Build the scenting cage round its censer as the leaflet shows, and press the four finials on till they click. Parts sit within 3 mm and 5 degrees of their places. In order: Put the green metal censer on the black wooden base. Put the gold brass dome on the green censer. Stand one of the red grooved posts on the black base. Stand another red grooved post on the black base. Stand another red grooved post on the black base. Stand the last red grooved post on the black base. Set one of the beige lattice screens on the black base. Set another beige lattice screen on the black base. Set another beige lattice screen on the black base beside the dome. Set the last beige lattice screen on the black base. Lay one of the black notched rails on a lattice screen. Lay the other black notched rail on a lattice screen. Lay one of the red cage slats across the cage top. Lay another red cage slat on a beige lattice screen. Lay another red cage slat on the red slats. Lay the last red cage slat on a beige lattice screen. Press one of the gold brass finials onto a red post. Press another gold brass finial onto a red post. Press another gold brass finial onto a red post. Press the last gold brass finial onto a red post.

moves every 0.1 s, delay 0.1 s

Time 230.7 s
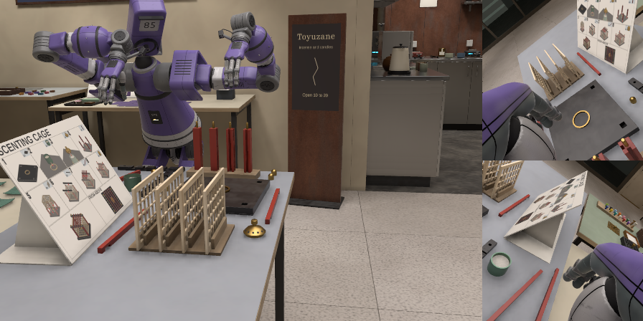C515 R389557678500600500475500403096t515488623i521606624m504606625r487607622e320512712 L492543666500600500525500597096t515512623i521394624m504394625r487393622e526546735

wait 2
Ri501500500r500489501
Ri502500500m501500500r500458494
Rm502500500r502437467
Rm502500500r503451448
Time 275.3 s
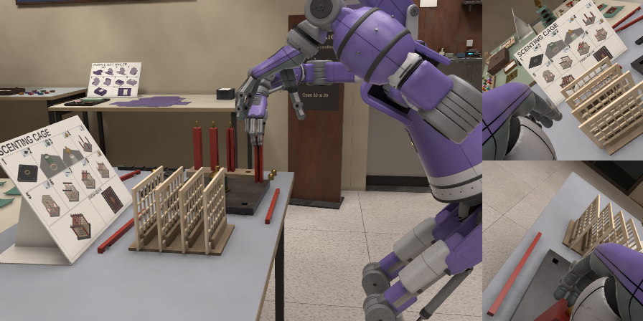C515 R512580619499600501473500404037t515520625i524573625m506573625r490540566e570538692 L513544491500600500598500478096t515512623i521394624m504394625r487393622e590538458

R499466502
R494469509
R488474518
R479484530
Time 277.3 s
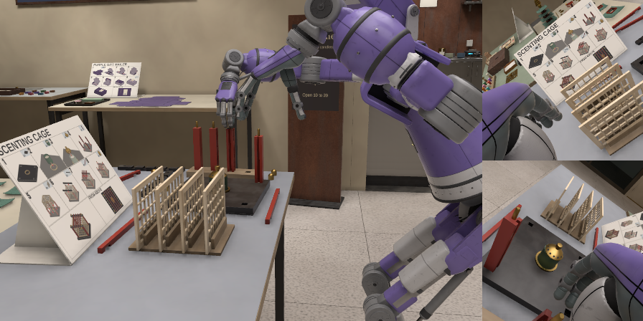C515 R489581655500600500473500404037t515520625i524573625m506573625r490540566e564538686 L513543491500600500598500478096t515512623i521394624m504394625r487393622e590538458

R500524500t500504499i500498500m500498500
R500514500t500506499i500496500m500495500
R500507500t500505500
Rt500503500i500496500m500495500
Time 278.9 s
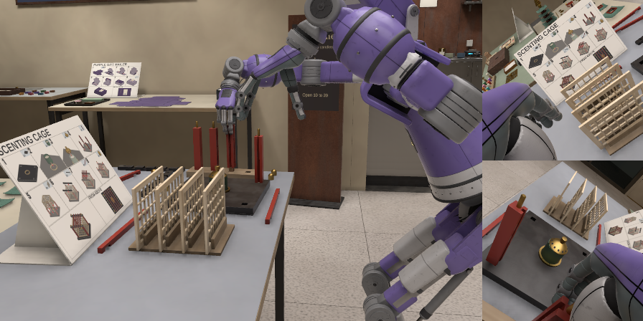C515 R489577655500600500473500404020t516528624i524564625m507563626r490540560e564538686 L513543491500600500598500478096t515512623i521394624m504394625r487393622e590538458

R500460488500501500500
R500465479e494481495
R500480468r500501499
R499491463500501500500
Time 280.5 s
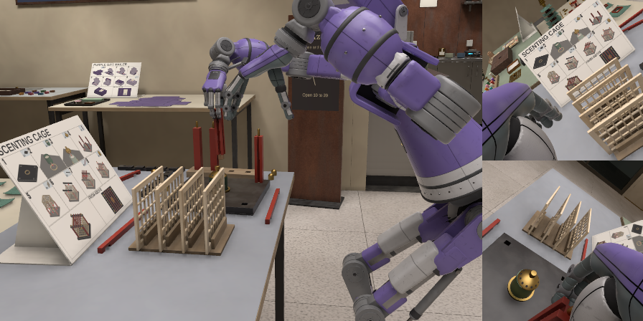C515 R469567633500600500473500404020t516528625i524564625m507563626r490541558e544532681 L498544488500600500598500481096t515512623i521394624m504394625r487393622e579538457

B539508509
B523505505
hold
hold
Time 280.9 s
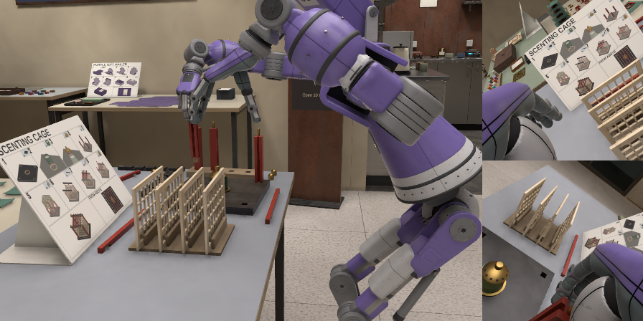C515 R460566631500600500475500403020t516528625i524564625m507563626r490541558e530532680 L490544487500600500598500482096t515512623i521394624m504394625r487393622e569538456

hold
hold
hold
hold
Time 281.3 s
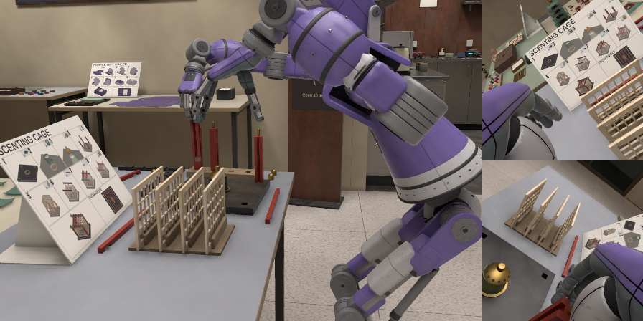C515 R461566631500600500475500403020t516528625i524564625m507563626r490541558e531532680 L491544487500600500598500482096t515512623i521394624m504394625r487393622e570538456

Rt499506498i500498499r500501500
hold
hold
hold
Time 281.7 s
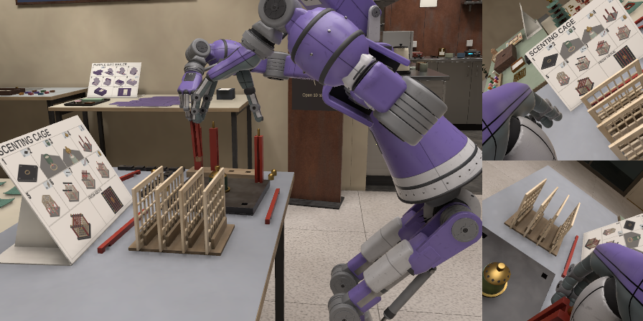C515 R461566631500600500475500403020t515528624i524564625m507563626r490542558e531532680 L491544487500600500598500482096t515512623i521394624m504394625r487393622e570538456

R500506500
R500514500
R499522500
R499526500501500500500
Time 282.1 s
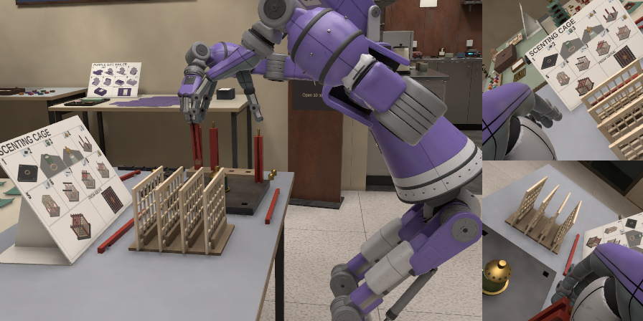C515 R460571631500600500475500403020t515528624i524564625m507563626r490542558e531534680 L491543487500600500598500482096t515512623i521394624m504394625r487393622e570538456

R499524499
R499517499
R500508500
R500503500
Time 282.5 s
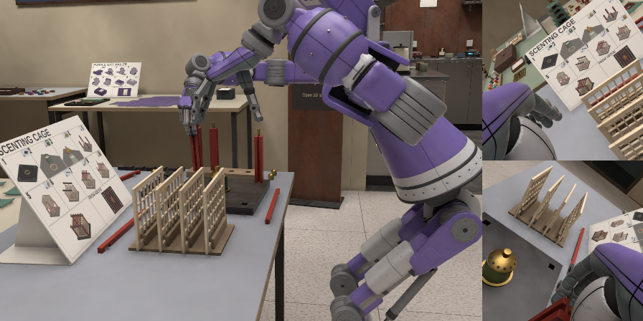C515 R460579631500600501475501403020t515528624i524564625m507563626r490542558e531538680 L491543487500600500598500482096t515512623i521394624m504394625r487393622e570538456

R500500500
hold
R500500500
R499503501500500501500
R498505501500499502500
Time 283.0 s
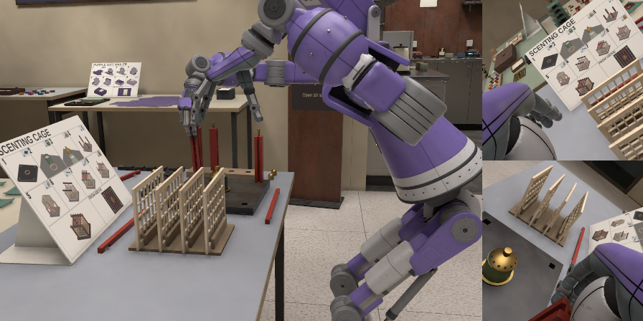C515 R460579631499600501475501403020t515528624i524564625m507563626r490542558e531538680 L491543487500600500598500482096t515512623i521394624m504394625r487393622e570538456

R498504501500499502500t501506499i500499500m499495498
hold
hold
hold
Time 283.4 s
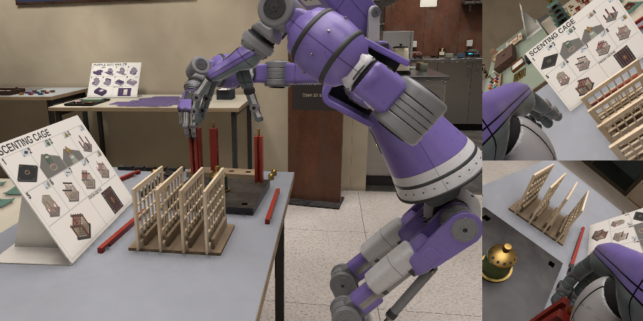C515 R459580631497600501475501403021t516528624i524565625m506563625r490542558e531539680 L491543487500600500598500482096t515512623i521394624m504394625r487393622e570538456

R502501500
R503501501500499500500
hold
hold
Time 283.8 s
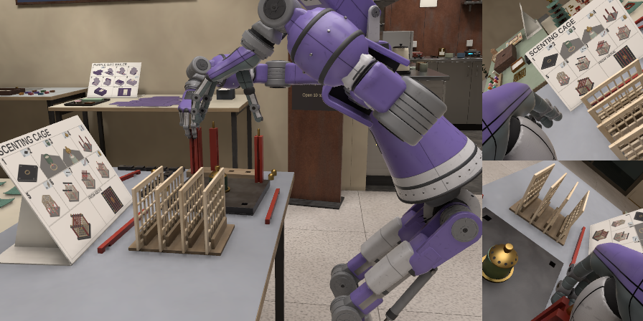C515 R460581632497600501476501403021t516528624i524565625m506563625r490542558e532539681 L491543487500600500598500482096t515512623i521394624m504394625r487393622e570538456

hold
R501500499
R502499499500499500500
R502499499500498500500t499506499
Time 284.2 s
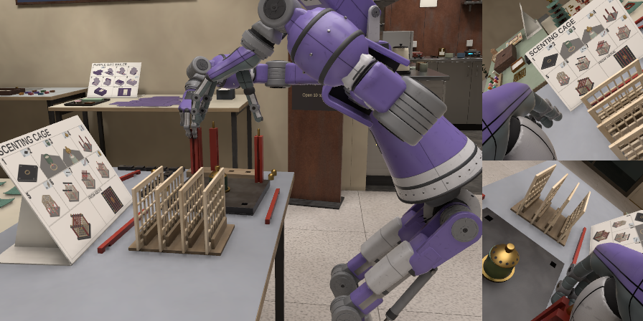C515 R460581631497600501476501403021t516528624i524565625m506563625r490542558e532539681 L491543487500600500598500482096t515512623i521394624m504394625r487393622e570538456

R501500499500498500500
R501503499
R501506500
R500508500
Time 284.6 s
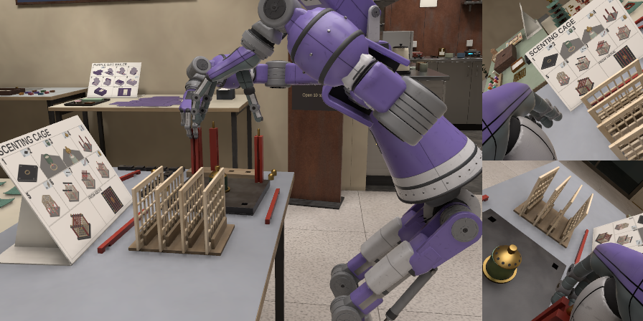C515 R461581631497600501478501402021t515528624i524564625m506563625r490542558e532540681 L491544487500600500598500482096t515512623i521394624m504394625r487393622e570538456

R500508500
R500510500e499499500
R500509500
hold
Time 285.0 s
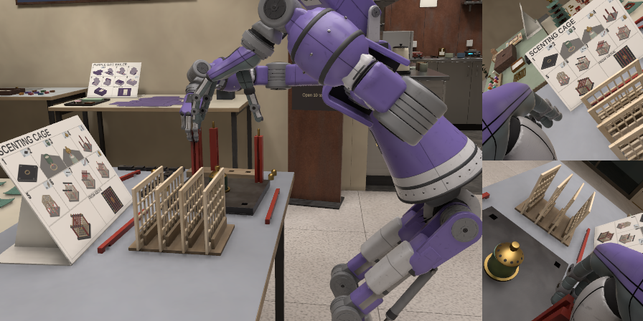C515 R461584631497600501479501402020t515528624i524564625m506563625r490542558e532540681 L491544487500600500598500482096t515512623i521394624m504394625r487393622e570538456

R500503500
hold
hold
R500497500501499500500
R500493500501498500500
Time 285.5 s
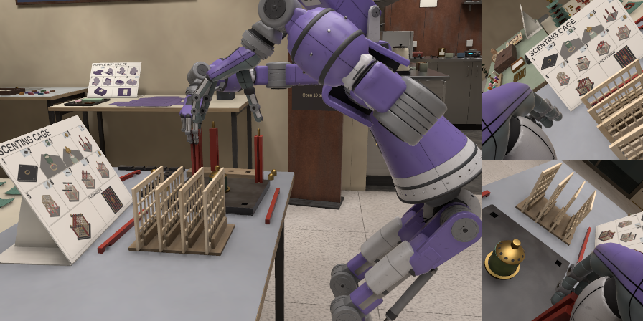C515 R461585631497600501479501402021t515528625i524564625m506563625r490542558e532540681 L491543487500600500598500482096t515512623i521394624m504394625r487393622e570538456

R499492500501497500500
R499495500501497500500
hold
R500499500
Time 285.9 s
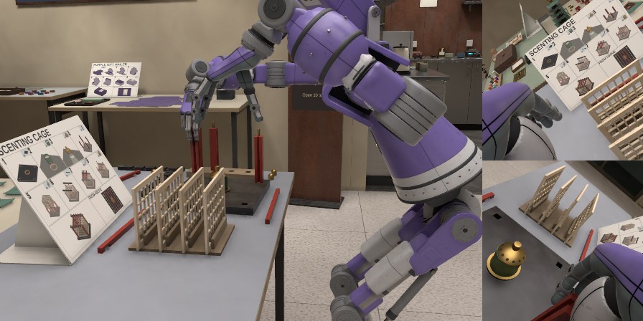C515 R461583631497600503482502402021t515528625i524564625m506563625r490542558e531539680 L491543487500600500598500482096t515512623i521394624m504394625r487393622e570538456

hold
hold
R499502500
R498504499
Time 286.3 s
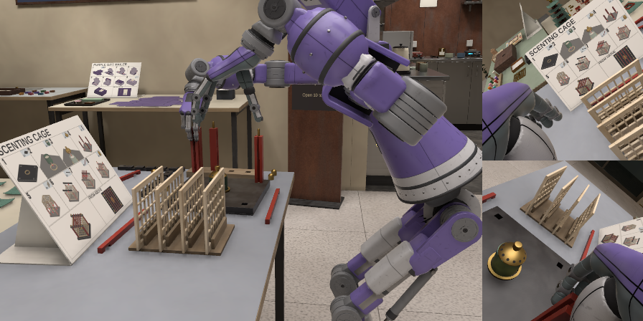C515 R461583631497600503482502402021t515528625i524564625m506563625r490542558e531539679 L491543487500600500598500482096t515512623i521394624m504394625r487393622e570538456

R499503499500499500500
hold
hold
R500500500
hold
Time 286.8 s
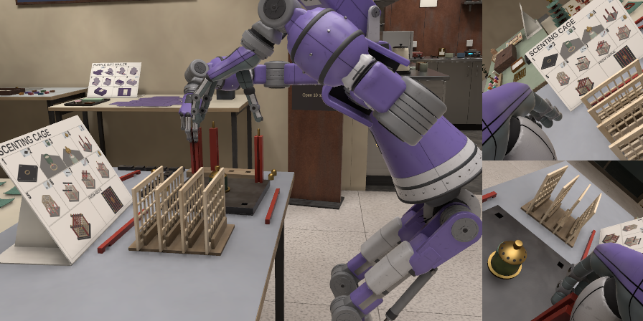C515 R460583631497600503483502401021t515528625i524564625m506563625r490542558e531540679 L491543487500600500598500482096t515512623i521394624m504394625r487393622e570538456

R500503500t501507499i499498500m500497499
R500505500
R500506500
R500505500
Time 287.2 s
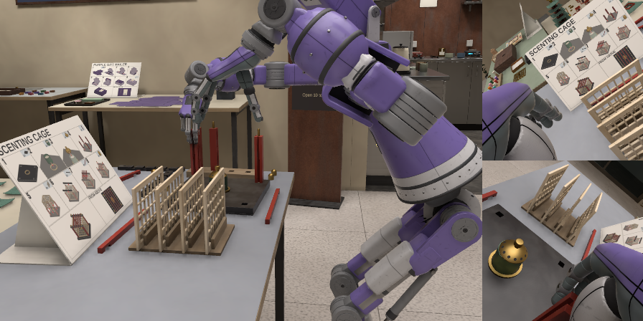C515 R460585631497600503483502401021t515528625i524565625m506563625r490542558e531540679 L491543487500600500598500482096t515512623i521394624m504394625r487393622e570538456

R500503500
hold
R500500500
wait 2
R501502500
R501504501499499501500
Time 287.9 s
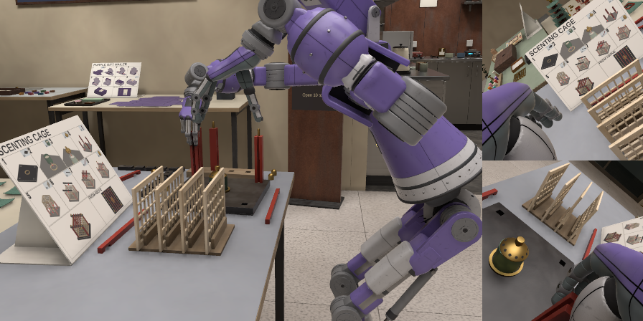C515 R460586631497600503483502401021t515528625i524565625m506563625r490542558e531541679 L491543487500600500598500482096t515512623i521394624m504394625r487393622e570538456

R501506501
R500506501
R500505500
hold
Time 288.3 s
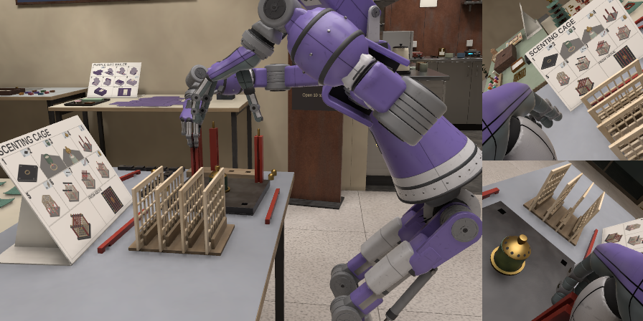C515 R461589631496600502484501401021t515528625i524565625m506563625r490542558e531543679 L491543487500600500598500482096t515512623i521394624m504394625r487393622e570538456

hold
hold
Rt500503499i500498499m500498499
Rt500499500i500499500m500499500
R500500500i500501500m500501500
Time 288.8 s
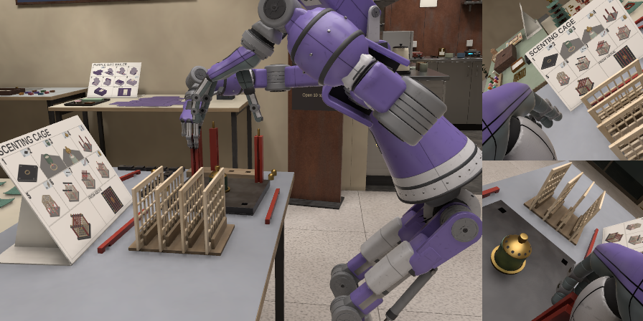C515 R461589631496600502484501401022t515527625i524565625m506563625r490542558e531543679 L491543487500600500598500482096t515512623i521394624m504394625r487393622e570538456

Rt500499500i500502500m500502500
Rt500498500i500503500m500503500
Rt500497500i500504500m500503500
Rt500494500i500507500m500508500r500499503
Ri500505500r500499505
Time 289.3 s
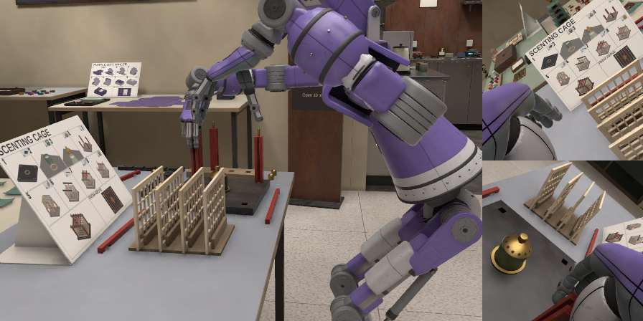C515 R461589631496600502484501401029t515524625i524569625m506567625r490542559e531543679 L491543487500600500598500482096t515512623i521394624m504394625r487393622e570538456

Rr500499505
Rr500499504
hold
hold
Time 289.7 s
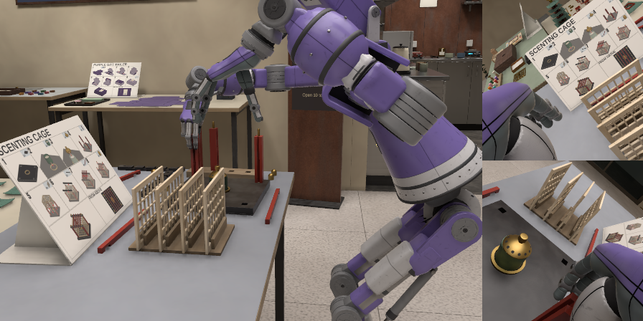C515 R461589631496600502484501401038t515520625i524573625m506573625r490540565e531543679 L491543487500600500598500482096t515512623i521394624m504394625r487393622e570538456

Rr500500501
Rt500501500
R500495500
R500485500500499499500
R500472500
R500461500499500498500
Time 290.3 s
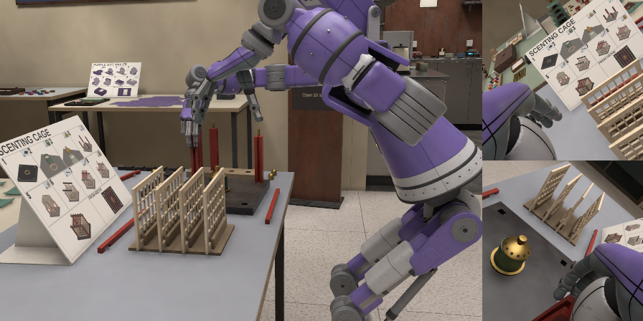C515 R461583631497600502485501401037t515521625i524573625m506573625r490540566e531540679 L491543487500600500598500482096t515512623i521394624m504394625r487393622e570538456

R501454504
R504453510499501498500e501475502
R509458521499503498500
R515468533500504499500
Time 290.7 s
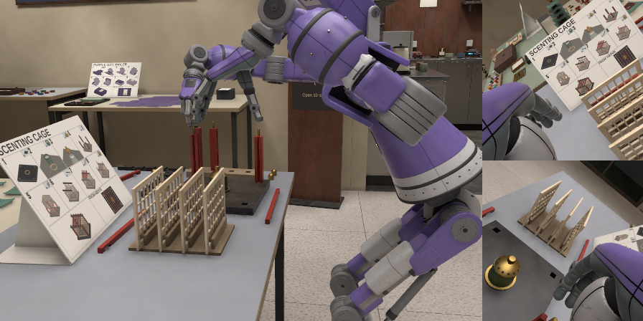C515 R462564635499600500483500402037t515521625i524573625m506573625r490540566e532531680 L491544487500600500598500482096t515512623i521394624m504394625r487393622e570538456

R520481543500505499500
R522491548500506500500
R520504545500505500500
R516517536500504499500e524508520
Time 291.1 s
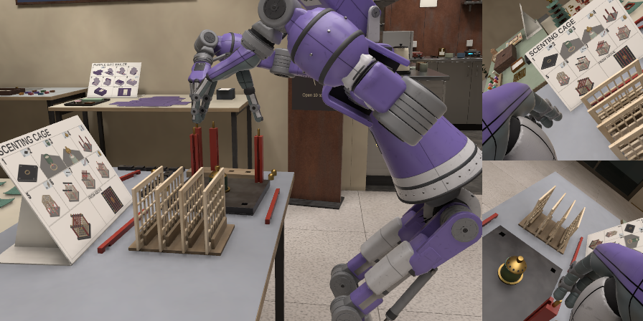C515 R470559651499600500476500403037t515521625i524573625m506573625r490540566e543531691 L491543487500600500598500482096t515512623i521394624m504394625r487393622e570538456

R510525523e518509513
R505525511500501500500e511508508
R501519503
R500509501
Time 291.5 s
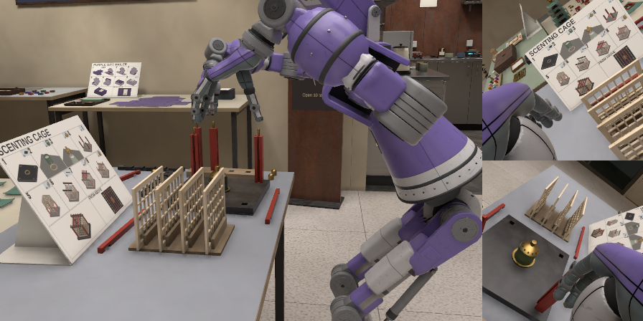C515 R474569659500600500473500404037t515521625i524573625m506573625r490540566e548534695 L491543487500600500598500482096t515512623i521394624m504394625r487393622e570538456

hold
R500500500
hold
R500505499
R500514499
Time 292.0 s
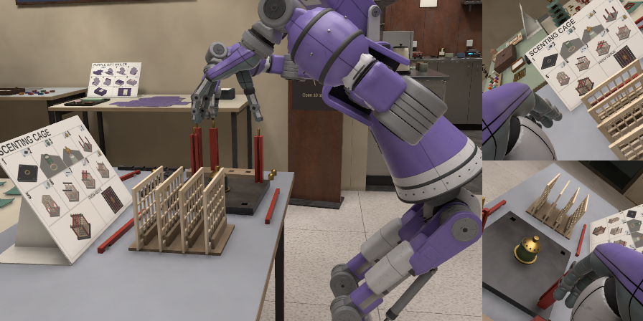C515 R474570659500600500473500404037t515521625i524573625m506573625r490540566e548535695 L491543487500600500598500482096t515512623i521394624m504394625r487393622e570538456

R500523500
R500529500
R501530500
R501526500
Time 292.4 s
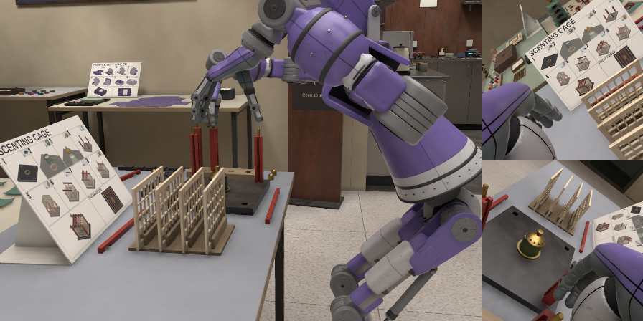C515 R474581659500600500473500404037t515521625i524573625m506573625r490540566e549540695 L491544487500600500598500482096t515512623i521394624m504394625r487393622e570538456

R500518500t500507500i500495500m500495500
R500509500
R500504499t500506500i500495500m500495500
Rt500506500i500495500m500495500
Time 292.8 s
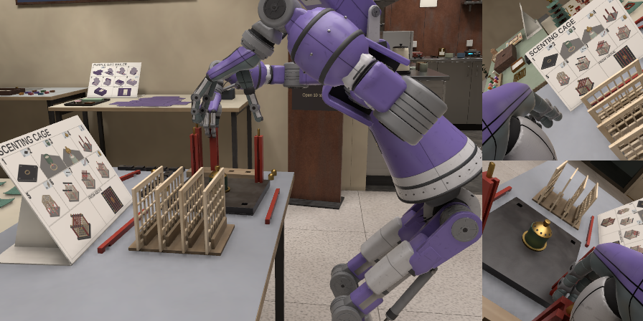C515 R474586659500600500473500404025t515528625i524568625m506568625r490540566e549542695 L491543487500600500598500482096t515512623i521394624m504394625r487393622e570538456

Rt500505500i500495500m500495500
Rt500506500i500495500m500495500
Rt500504498i500499499m500499499
Rt501509497i499498499m500498498r500500498
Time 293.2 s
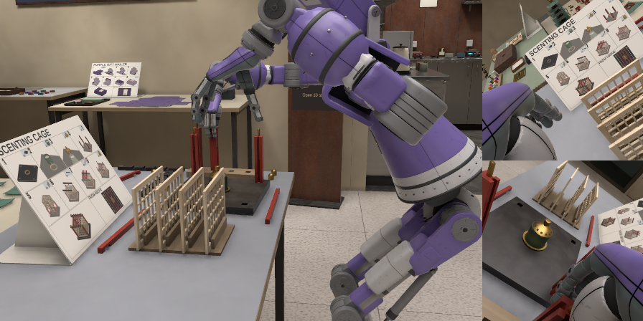C515 R474586659500600500473500404020t515530625i524565626m506565626r490540566e549542695 L491543487500600500598500482096t515512623i521394624m504394625r487393622e570538456

Rr500500497
Ri499496499m500496499r500500497
Ri500495499r500500497
R500494500
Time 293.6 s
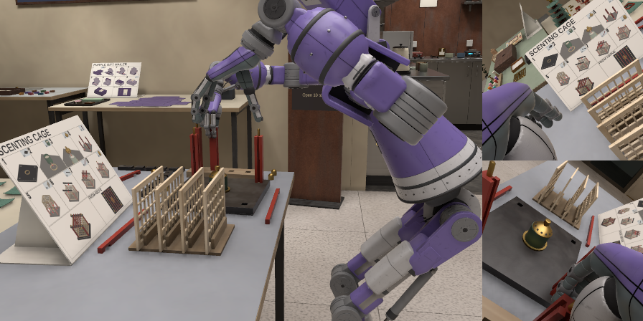C515 R474586659500600500473500404019t515531624i524566625m506565625r490540562e549542695 L491543487500600500598500482096t515512623i521394624m504394625r487393622e570538456

R500485500r500500497
R500472500e497486500
R500460500e498480500
R500451501r500501499
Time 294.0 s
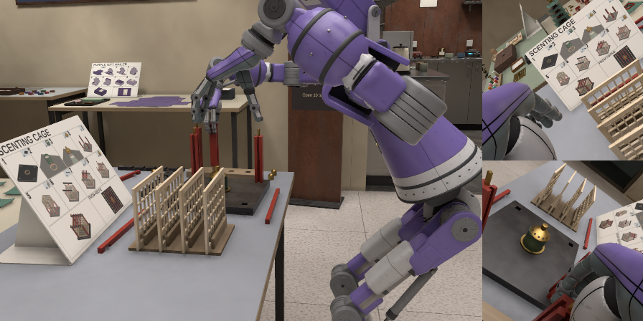C515 R474578659500600500473500404019t515531624i524565625m506565625r490540560e549537695 L491544487500600500598500482096t515512623i521394624m504394625r487393622e570538456

R500450500
R500449500
R500449500
R499448498e490475491
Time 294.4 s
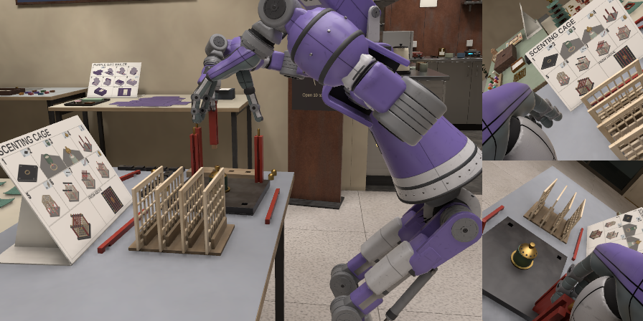C515 R474558659499600500473500404019t515531624i524565625m506565625r490541559e546529693 L491543487500600500598500482096t515512623i521394624m504394625r487393622e570538456

R498450494e489474488
R496451487e486473484
R493457479
R490463468
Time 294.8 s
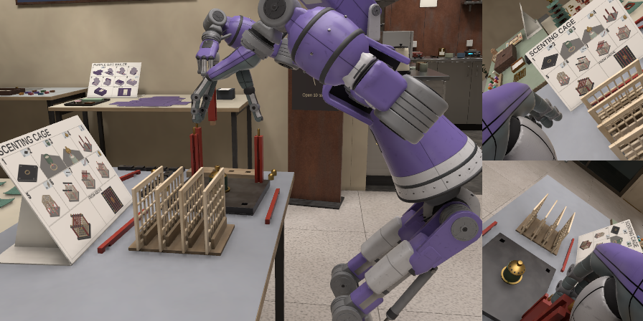C515 R473537656500600500473500404019t515531624i524565625m506565625r490541559e541519687 L491544487500600500598500482096t515512623i521394624m504394625r487393622e570538456

R487471458
R486482451500499500500
R484491448e480489470
R484497447500499500500e481491469
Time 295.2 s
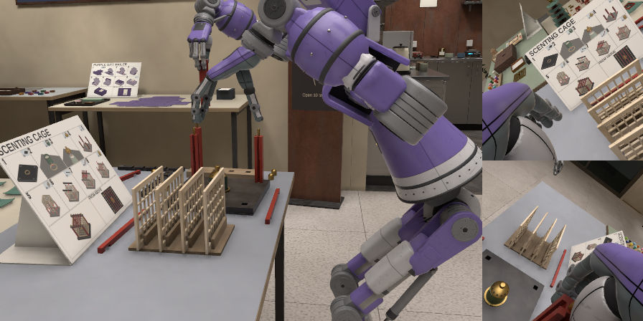C515 R467527636500600500474500403019t515531624i524565625m506565625r490541559e532513676 L491544487500600500598500482096t515512623i521394624m504394625r487393622e570538456

R483499446500499500500e481491465
R483500446
R484500447500499500500
R484501446
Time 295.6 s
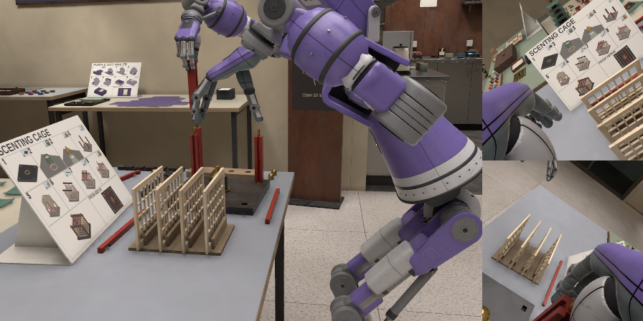C515 R459527614501600500476500403019t515531624i524565625m506565625r490541559e523510660 L491543487500600500598500482096t515512623i521394624m504394625r487393622e570538456

R484502446500499501500
R484507449
R485514450500499501500
R486526455
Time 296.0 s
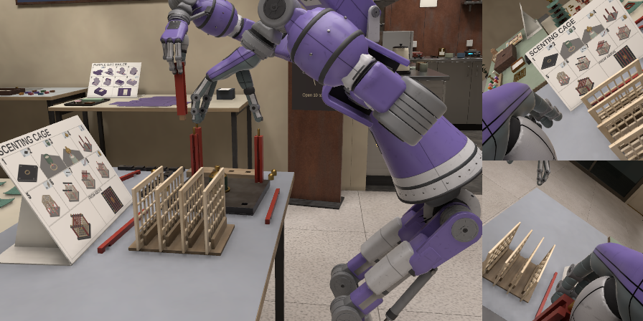C515 R453528595500600500476500403019t515531624i524565625m506565625r490541559e517509640 L491543487500600500598500482096t515512623i521394624m504394625r487393622e570538456

R488536463499499500500e495514475
R491545475e495520494
R495552486e495527511
R498557494e494533520
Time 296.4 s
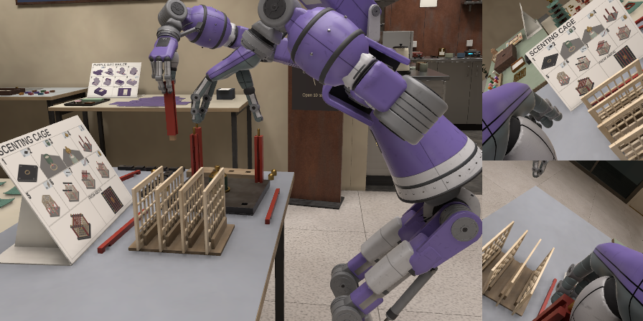C515 R448544582501600500478500403019t515531624i524565625m506565625r490541559e515517635 L491544487500600500598500482096t515512623i521394624m504394625r487393622e570538456

R499554498499500501500e497530521
R500556500e498529517
R500551500
R500544500
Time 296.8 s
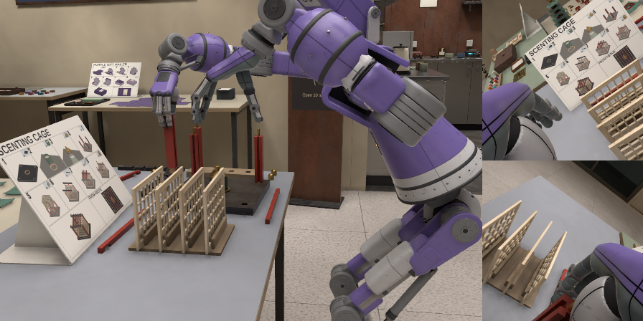C515 R448567581500600499478499403019t515531624i524565625m506565625r490541559e514529641 L491543487500600500598500482096t515512623i521394624m504394625r487393622e570538456

R500535500499500500500
R500520500
R500509501
hold
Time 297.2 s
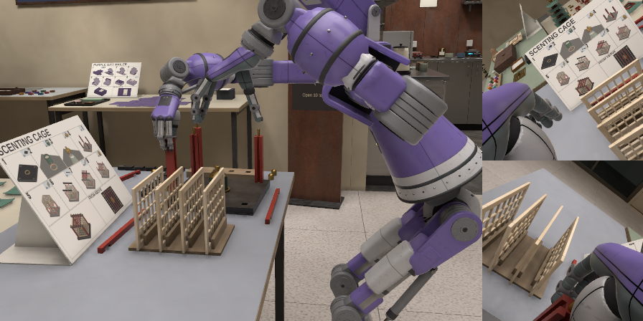C515 R448579581500600498478498403019t515531624i524565625m506565625r490541559e514535642 L491544487500600500598500482096t515512623i521394624m504394625r487393622e570538456

hold
R500499500
hold
R500500500
R499503499
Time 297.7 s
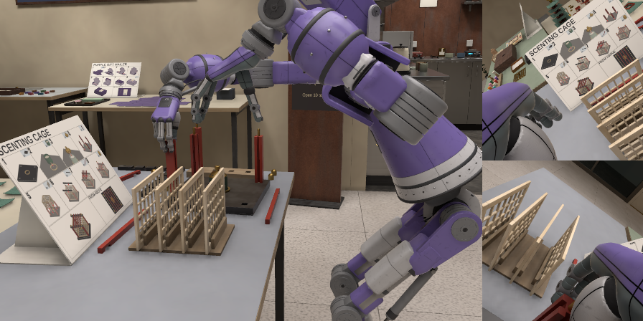C515 R448579581500600498478498403019t515531624i524565625m506565625r490541559e514535642 L491543487500600500598500482096t515512623i521394624m504394625r487393622e570538456

R499506498
hold
R500502499
hold
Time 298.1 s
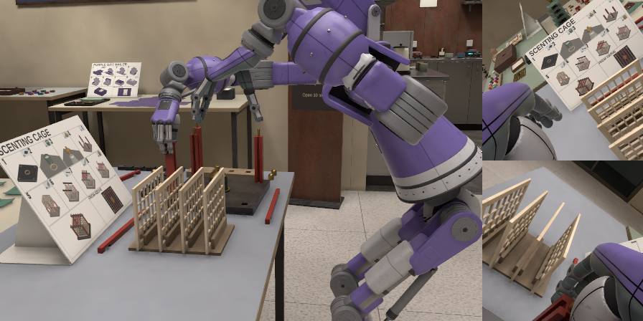C515 R448581580500600498478498403019t515531624i524565625m506565625r490541559e514536641 L491543487500600500598500482096t515512623i521394624m504394625r487393622e570538456

hold
R500503500
R500506500
R500508500
R500508500
